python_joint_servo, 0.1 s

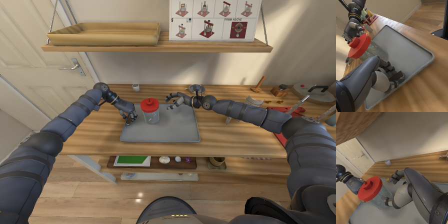R joints 64 52 -80 98 -96 14 -119, 598 -82 125, 0 89 -46, 100 0 0, 50, tips 15 14 124, 24 80 125, 6 79 125, -10 40 66, -21 39 60. L joints 65 26 -59 56 97 -88 -83, 597 154 29, 0 1 -100, 28 96 1, 19, tips 15 -27 125, 24 -60 126, 6 -61 126, -10 -40 66, -22 -39 60. Torso joints 703. Camera 129 -12 555, 68 -10 -72, -15 -99 0
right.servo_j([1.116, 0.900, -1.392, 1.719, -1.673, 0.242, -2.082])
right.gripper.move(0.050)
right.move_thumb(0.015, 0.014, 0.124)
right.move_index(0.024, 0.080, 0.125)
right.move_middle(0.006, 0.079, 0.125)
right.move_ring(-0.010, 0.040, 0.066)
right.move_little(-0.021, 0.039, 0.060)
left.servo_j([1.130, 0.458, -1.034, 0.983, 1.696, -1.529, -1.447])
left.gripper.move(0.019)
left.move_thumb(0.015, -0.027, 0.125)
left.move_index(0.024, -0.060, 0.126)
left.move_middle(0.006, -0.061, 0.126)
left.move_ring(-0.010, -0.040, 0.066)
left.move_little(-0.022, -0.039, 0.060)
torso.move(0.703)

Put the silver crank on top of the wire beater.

right.servo_j([1.116, 0.901, -1.392, 1.718, -1.671, 0.242, -2.083])
left.servo_j([1.127, 0.456, -1.033, 0.980, 1.698, -1.528, -1.450])
left.gripper.move(0.002)
left.move_thumb(0.017, -0.049, 0.118)
left.move_index(0.022, -0.051, 0.122)
left.move_middle(0.005, -0.053, 0.122)
left.move_ring(-0.010, -0.040, 0.063)
left.move_little(-0.020, -0.039, 0.057)
